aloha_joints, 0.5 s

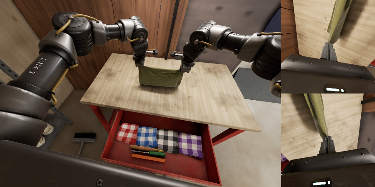R joints 99 12 -104 66 -67 -8 54, 727 -141 1019, 44 0 -90, 90 1 44, 3. L joints 101 9 -108 65 -66 -6 58, 725 119 1020, 44 1 -90, -90 0 -44, 2. Torso joints 766. Base. Camera 126 15 1457, 63 12 -77, 18 -98 0
[1.756, 0.152, -1.884, 1.138, -1.146, -0.103, 1.007, 0.02, 1.728, 0.213, -1.822, 1.151, -1.168, -0.139, 0.938, 0.02, 0.766, 0.000, 0.000, 0.000]

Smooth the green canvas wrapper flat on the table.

[1.695, 0.184, -1.866, 1.249, -1.188, -0.107, 1.078, 0.00, 1.678, 0.242, -1.837, 1.268, -1.193, -0.128, 1.024, 0.05, 0.767, 0.000, 0.000, 0.000]
